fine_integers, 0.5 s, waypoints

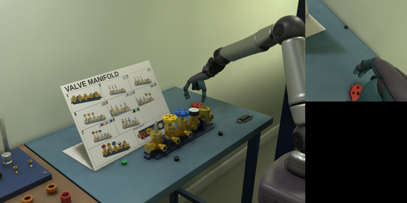R 637 -168 63, -1 0 -100, 99 16 -1, 63, tips 15 8 125, 24 85 125, 6 86 125, -10 40 66, -21 39 60. Base. Camera -217 966 632, 65 -65 -38, -71 -70 -1
63738,-16777,6291,-20267,-23908,21,6259,1540,814,12455,2393,8549,12543,635,8596,12536,-1019,3996,6618,-2096,3929,5981,0,0,0

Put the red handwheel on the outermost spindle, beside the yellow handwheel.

65450,-20997,4363,-20672,-23688,0,6292,1544,825,12457,2389,8559,12541,631,8632,12539,-1022,3991,6613,-2063,3941,5992,3,5,0
